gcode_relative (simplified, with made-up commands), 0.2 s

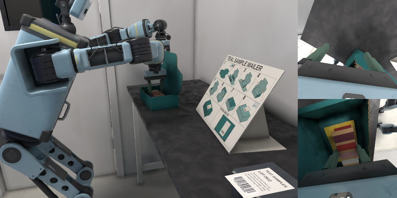R 524 60 895, 0 -1 -100, -100 -8 0, 54. L 622 290 1032, 1 0 -100, 43 -90 1, 110. Base. Camera 248 -1120 1235, 19 94 -30, 98 -21 -5

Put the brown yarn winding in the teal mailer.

T1 G91 G1 X0.5 Y0.0 Z-15.4 A0.0 B0.0 C0.0 S50.3
